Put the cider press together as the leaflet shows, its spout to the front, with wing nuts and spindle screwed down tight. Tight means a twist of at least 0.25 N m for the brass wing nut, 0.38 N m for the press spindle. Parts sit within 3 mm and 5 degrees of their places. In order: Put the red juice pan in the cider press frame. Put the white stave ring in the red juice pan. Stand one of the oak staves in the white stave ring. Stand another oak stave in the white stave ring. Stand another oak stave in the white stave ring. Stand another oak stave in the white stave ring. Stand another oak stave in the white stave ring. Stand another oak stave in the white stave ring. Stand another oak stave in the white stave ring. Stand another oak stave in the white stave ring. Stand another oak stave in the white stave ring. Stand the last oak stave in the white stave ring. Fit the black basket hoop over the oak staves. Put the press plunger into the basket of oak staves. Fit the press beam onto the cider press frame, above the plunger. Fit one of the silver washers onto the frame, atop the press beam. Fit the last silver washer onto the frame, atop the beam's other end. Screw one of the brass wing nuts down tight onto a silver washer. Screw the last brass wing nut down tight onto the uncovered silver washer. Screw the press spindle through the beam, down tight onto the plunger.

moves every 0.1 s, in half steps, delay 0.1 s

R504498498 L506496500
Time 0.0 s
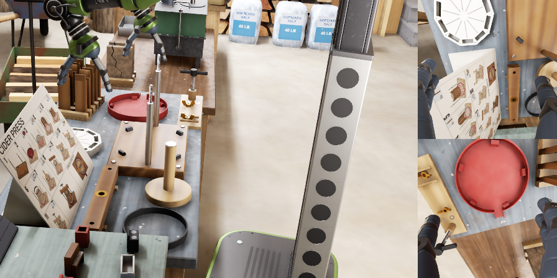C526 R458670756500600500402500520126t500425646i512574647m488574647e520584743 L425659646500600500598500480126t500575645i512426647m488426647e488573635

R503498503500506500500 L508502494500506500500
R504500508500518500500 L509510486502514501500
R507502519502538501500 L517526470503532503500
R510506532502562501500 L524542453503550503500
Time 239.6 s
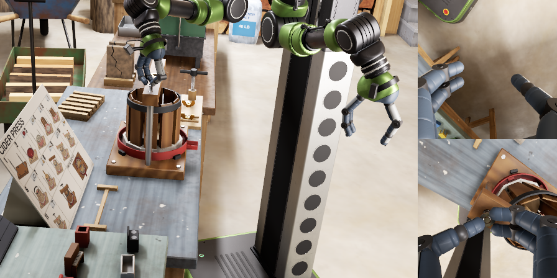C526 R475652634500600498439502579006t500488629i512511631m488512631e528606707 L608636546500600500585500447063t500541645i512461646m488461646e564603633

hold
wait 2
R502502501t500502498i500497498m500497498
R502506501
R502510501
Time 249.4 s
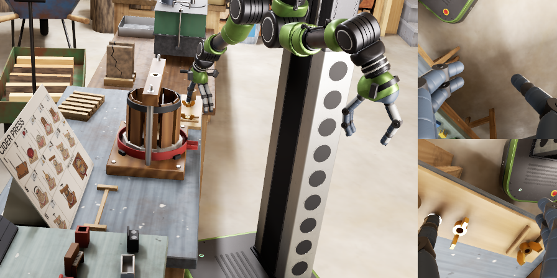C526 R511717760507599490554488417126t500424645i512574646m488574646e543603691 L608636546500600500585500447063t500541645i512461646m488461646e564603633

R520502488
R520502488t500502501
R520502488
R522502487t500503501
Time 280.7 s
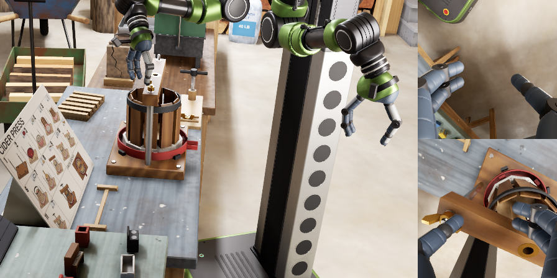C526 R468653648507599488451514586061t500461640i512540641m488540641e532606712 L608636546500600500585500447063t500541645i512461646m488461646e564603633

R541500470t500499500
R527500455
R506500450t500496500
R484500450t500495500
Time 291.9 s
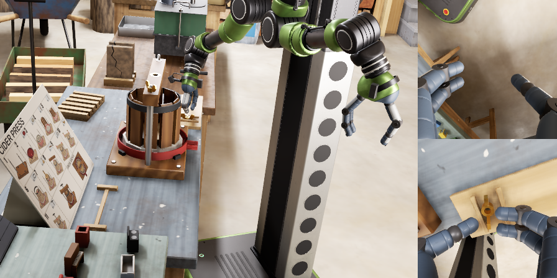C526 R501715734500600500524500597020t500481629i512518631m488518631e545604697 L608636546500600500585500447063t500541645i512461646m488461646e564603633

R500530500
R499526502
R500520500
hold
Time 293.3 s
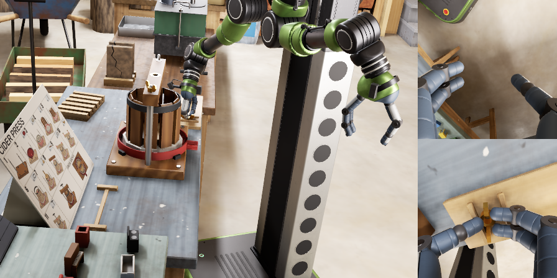C526 R501720734500600500524500597007t500488630i512511631m488513632e542605701 L608636546500600500585500447063t500541645i512461646m488461646e564603633

Rt500500499i500494499m500500499
Rt500502499i500497498m500497499
Rt500505497i500496497m500496498
Rt500508496i500495496m500494497
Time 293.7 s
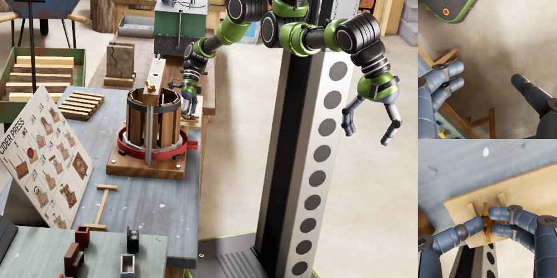C526 R501720734500600500524500597006t500488630i512510632m488513631e542605701 L608636546500600500585500447063t500541645i512461646m488461646e564603633

Rt500508495i500494496
R502500501m500493497
R502490501
R502476501500498500500
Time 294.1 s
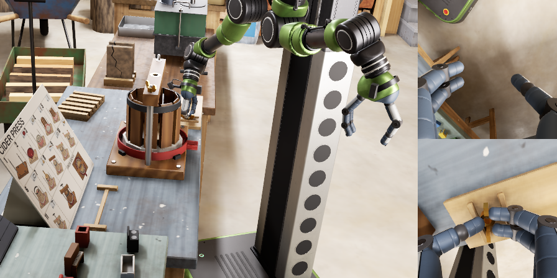C526 R501720734500600500524500597006t500488630i512510632m488513631e543605701 L608636546500600500585500447063t500541645i512461646m488461646e564603633

R499462502500496500500t500506497i500496497m500495498
R496454505500492500500
R491450508496478499500
R483448514493458499500
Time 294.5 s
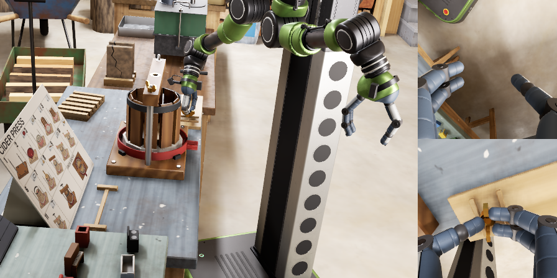C526 R501715734500600500522500598006t500488630i512510631m488513631e544604698 L608636546500600500585500447063t500541645i512461646m488461646e564603633

R470452520494430498500
R463458519498406499500t500507496m500494497
R460462513500386500500t500506497m500495498
R459464508502376501500t500507496m500494497
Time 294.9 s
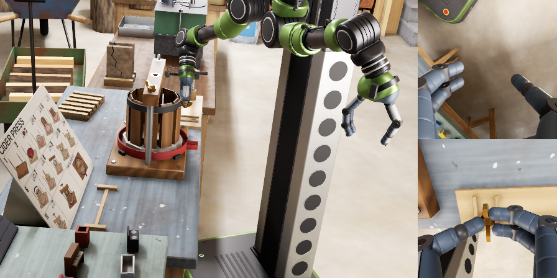C526 R496707737501600498480502598006t500488630i512510631m488513631e543605704 L608636546500600500585500447063t500541645i512461646m488461646e564603633

R461466503503368503500i500495498
R462466499502366504500t500508495i500495497m500493496
R462464499502366504500
R463460497502366504500
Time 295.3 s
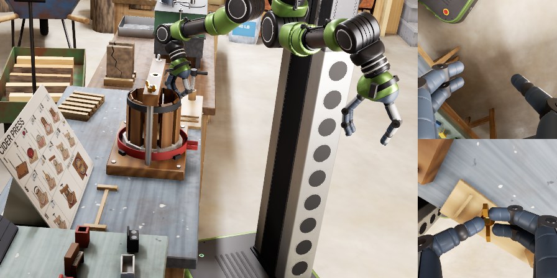C526 R490701737500600500419500558006t500488630i512509631m488513631e541606708 L608636546500600500585500447063t500541645i512461646m488461646e564603633

R463452495503368503500
R461442493502372501500
R457428489501376498500
R455416485501380496500
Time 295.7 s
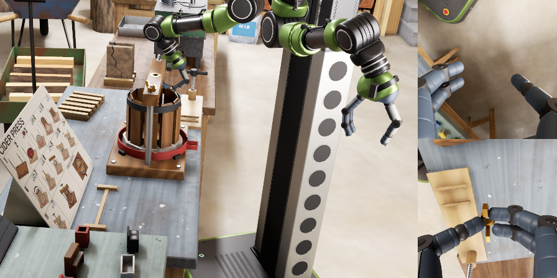C526 R483693737498600500401498488006t500488630i512509631m488513631e544606710 L608636546500600500585500447063t500541645i512461646m488461646e564603633

R453406481502386494500
R454396477502392494500
R458390470501400493500
R463386463501406493500
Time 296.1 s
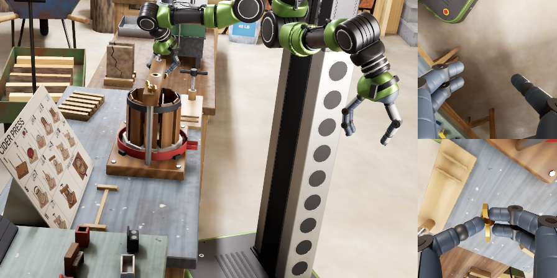C526 R475677734500600501429501430006t500488630i512509631m488512631e547605711 L608636546500600500585500447063t500541645i512461646m488461646e564603633

R474390457502414494500
R483396449503420497500
R495404441501422498500
R503408432502420501500
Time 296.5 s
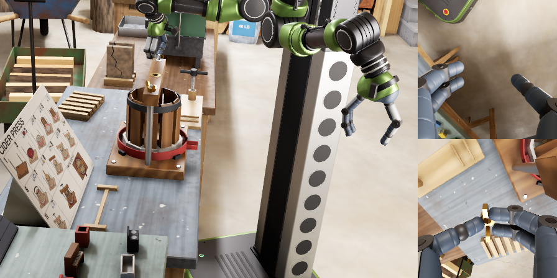C526 R471659726503600503470504405006t500488630i512509631m488512631e551605714 L608636546500600500585500447063t500541645i512461646m488461646e564603633

R512416421502414501500
R517426415500410503500
R520454417499412502500
R519482425499420502500
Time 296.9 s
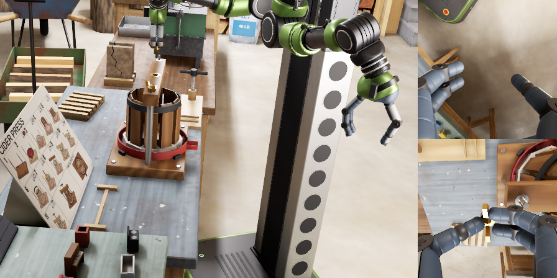C526 R472646713500600505519505402006t500488630i512509631m488513631e557603721 L608636546500600500585500447063t500541645i512461646m488461646e564603633

R514510446499442502500
R510524467497464500500
R504522485
Rt500506496i500498499m500495497
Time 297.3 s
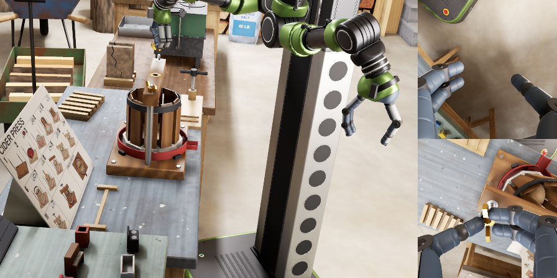C526 R474647705498600504549505413006t500488630i512509631m488513631e560601726 L608636546500600500585500447063t500541645i512461646m488461646e564603633

hold
Rt500507496
Rm500494497
hold
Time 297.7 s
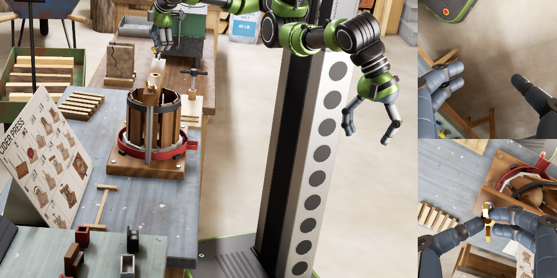C526 R474648704498600504550504414006t500488630i512510631m488513631e560601726 L608636546500600500585500447063t500541645i512461646m488461646e564603633

R503502500499500504500
R504506501498500509500
R504508501498500512500
R504508501
R503508500
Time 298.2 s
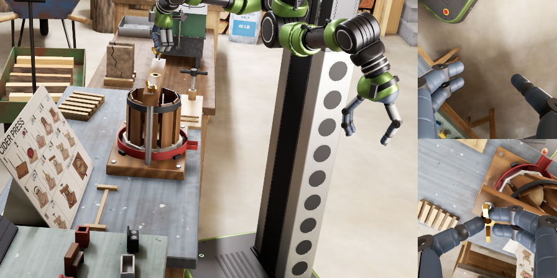C526 R474649704495600503550505413006t500488630i512510631m488513631e562601728 L608636546500600500585500447063t500541645i512461646m488461646e564603633

R502510501
R500510500
R500510500
R500510500
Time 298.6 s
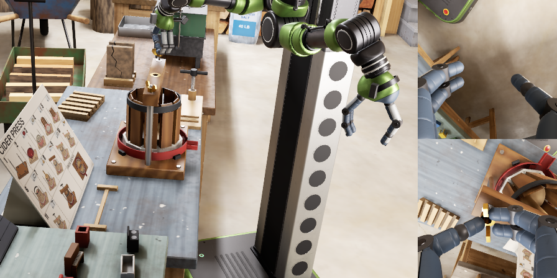C526 R475650704493600503550506413006t500488630i512510631m488513631e563600728 L608636546500600500585500447063t500541645i512461646m488461646e564603633

R502510501
R502508501
hold
hold
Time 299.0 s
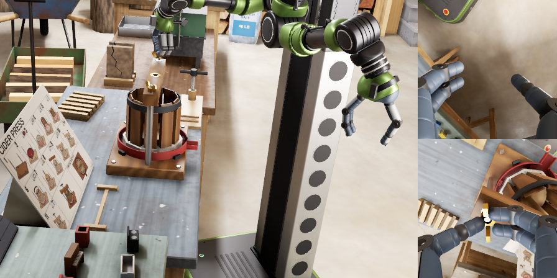C526 R475652704493600503550506413006t500488630i512510631m488513631e563600728 L608636546500600500585500447063t500541645i512461646m488461646e564603633

hold
R501500498t500505497i500498500m500495498
R501502498t500502499i500499500m500498499
R505502497t500499500i500501500m500501500
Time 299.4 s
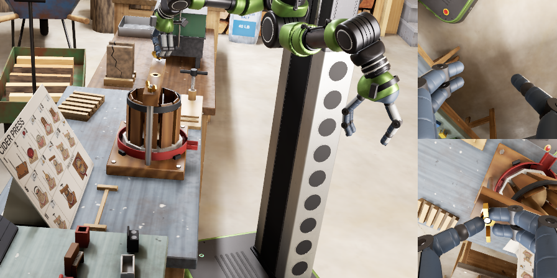C526 R475652704493600503550506413006t500488630i512509631m488512631e563600729 L608636546500600500585500447063t500541645i512461646m488461646e564603633

R510502495t500498500i500503500m500503501
R519502493t500496500i500504500m500505501
R526502494t500496499i500505499m500506500
R536496488t500489499i500513500m500512500
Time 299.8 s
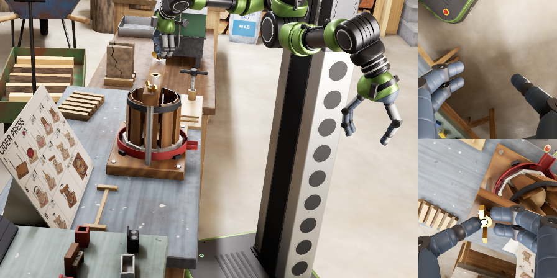C526 R477652703493600503550506413015t500482631i512513631m488516631e564599730 L608636546500600500585500447063t500541645i512461646m488461646e564603633

R541492482t500481498i500519500m500518502
R542490472t500474508i500521509m500520511
R538492467t500478509m500513508
R526494459t500484508i500509507m500509506
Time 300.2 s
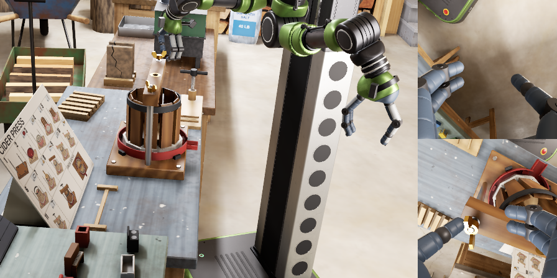C526 R483651700493600503550506414063t500456637i512535638m488537639e564598736 L608636546500600500585500447063t500541645i512461646m488461646e564603633

R513498453t500499504i500505503
R494500451t500506502i500503502m500502501
R476500454t500510502
R460500466t500510501
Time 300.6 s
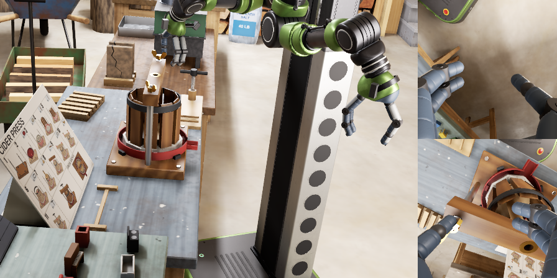C526 R485651694493600503549507413071t500451640i512540641m488540641e559599737 L609636546500600500585500447063t500541645i512461646m488461646e564603633

R446500478t500509500
R445502503
R449502523
R470502542
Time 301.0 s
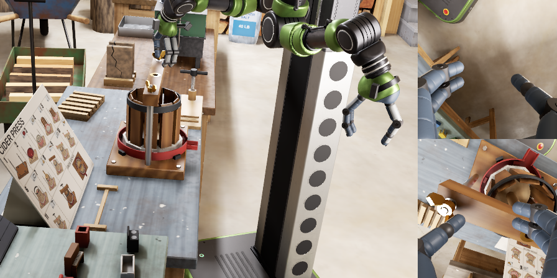C526 R476651691493600503549506413060t500463640i512540641m488540641e555602730 L608636546500600500585500447063t500541645i512461646m488461646e564603633

R489500551t500497500
R513500553t500496500
R529500546t500495500
R546500529t500495500
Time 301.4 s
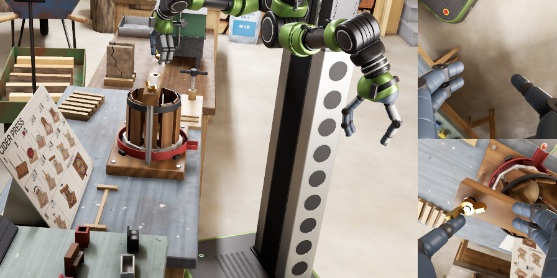C526 R476651699493600502550506414061t500461640i512540641m488540641e560601730 L608636546500600500585500447063t500541645i512461646m488461646e564603633

R552500510
R552502489t500498500
R541500470
R525500455
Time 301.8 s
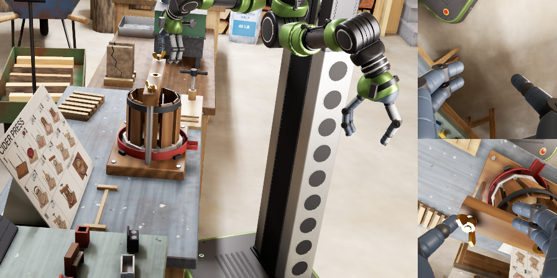C526 R483651699493600503550506414067t500456640i512540641m488540641e563598735 L608636546500600500585500447063t500541645i512461646m488461646e564603633

R506500450t500503499
R483500452t500504499
R465500460t500505499
R453500478t500506500
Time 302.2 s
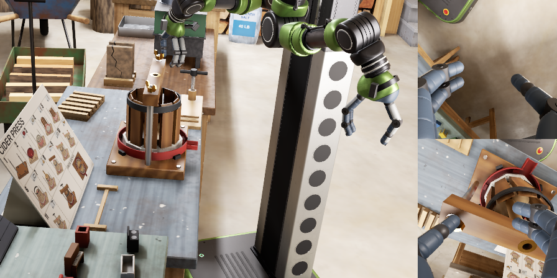C526 R483651692493600503549506413066t500456640i512540641m488540641e556601735 L608636546500600500585500447063t500541645i512461646m488461646e564603633

R447500497
R452500520t500503500
R463500537
R481500550t500498500
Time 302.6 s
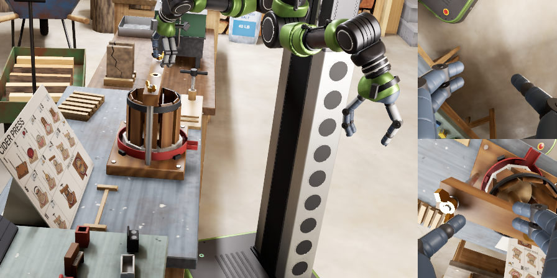C526 R475651693493600503550506413059t500464639i512540641m488540641e555602730 L609636546500600500585500447063t500541645i512461646m488461646e564603633

R502500554t500496501
R525502548t500495501
R541502535t500494501
R551500514t500495501
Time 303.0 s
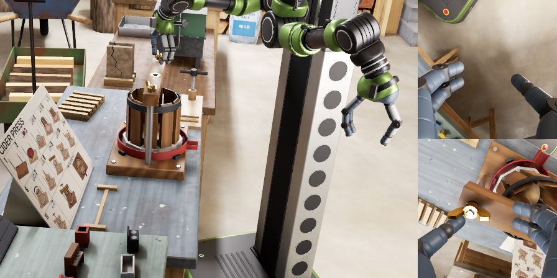C526 R477651700493600502550506414062t500460640i512540641m488540641e561600731 L608636546500600500585500447063t500541645i512461646m488461646e564603633

R552500497t500496500
R541500492
Rt500501500
hold
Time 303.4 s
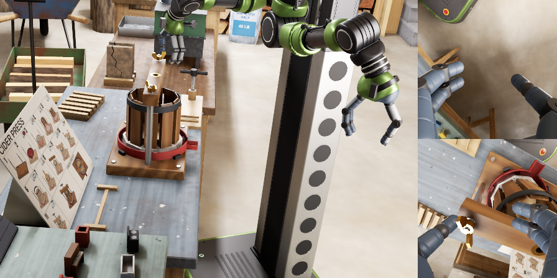C526 R483652700493600503550506414068t500455640i512540641m488540641e564598736 L608636546500600500585500447063t500541645i512461646m488461646e564603633

Rt500504500
Rt500504500
Rt500505499
R501500498
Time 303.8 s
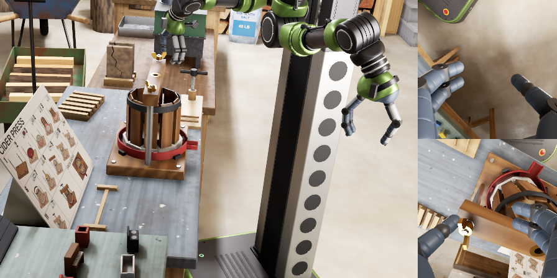C526 R484652700493600503550506413066t500456641i512540641m488540641e564598737 L608636546500600500585500447063t500541645i512461646m488461646e564603633

R507500485t500505499
R511500468t500504500
R505500454
R490500450t500504500
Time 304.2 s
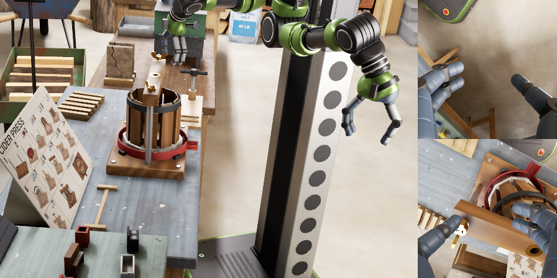C526 R485652697493600503550506413064t500458640i512540641m488540641e562598738 L608636546500600500585500447063t500541645i512461646m488461646e564603633

R472500458
R458500470
R451500490
R448500509
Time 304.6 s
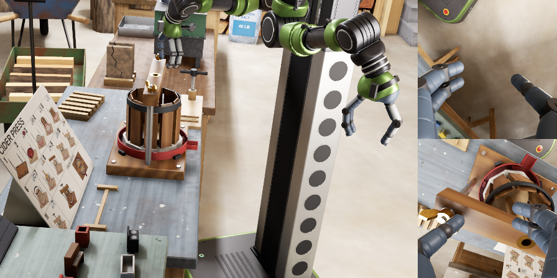C526 R480652690493600503549506413060t500463640i512540641m488540641e555602732 L609636546500600500585500447063t500541645i512461646m488461646e564603633

R459500530t500499500
R473500545t500497500
R496500551t500495501
R514500551
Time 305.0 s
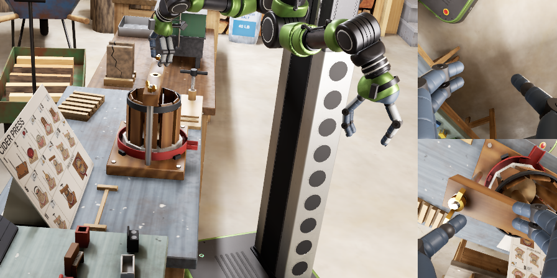C526 R474652696493600503550506413059t500463640i512540641m488540641e557602729 L608636546500600500585500447063t500541645i512461646m488461646e564603633

R533500541t500494501
R548502527t500495500
R553502505t500496500
R553500484
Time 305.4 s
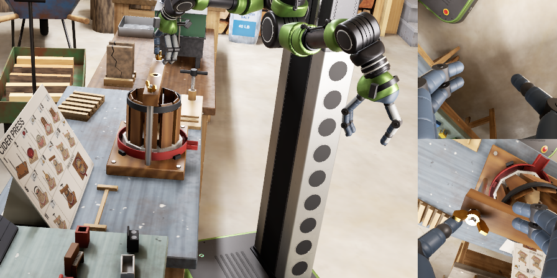C526 R480652700493600503550506414066t500457640i512540641m488540641e563599734 L608636546500600500585500447063t500541645i512461646m488461646e564603633

R540500465
R523500454t500502500
R499500449t500504500
R479500454t500505500
